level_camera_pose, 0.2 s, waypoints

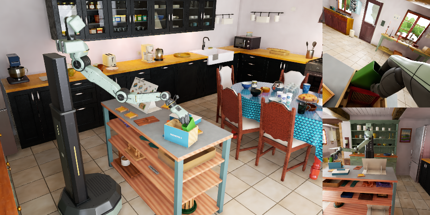R 180 841 1689, 26 96 9, 63 -10 -77, 0, tips 20 43 149, 23 67 150, 8 54 76, -14 51 67. Base. Camera 1007, 0 39 92, 100 1 0
R545710672526596509563490423000t500500500i500500500m500500500r500500500 B500500500

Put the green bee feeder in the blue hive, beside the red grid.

R545710672526596509563490423004t499496500i499506500m500499508r500499507
